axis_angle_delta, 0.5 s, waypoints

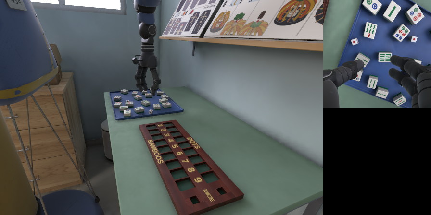R 551 107 900, 1 -1 -100, -46 89 -1, 53, tips 0 -40 177, 15 36 178, -15 36 178. Camera 406 -655 1141, 25 88 -40, 96 -26 3

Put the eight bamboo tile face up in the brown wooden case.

position: -0.8 2.2 -3.5; rotation: 0.18 -0.08 0.98 2.5; gripper: 5.0; thumb: 0.0 0.1 0.0; index: 0.0 0.0 0.0; middle: 0.0 0.0 0.0
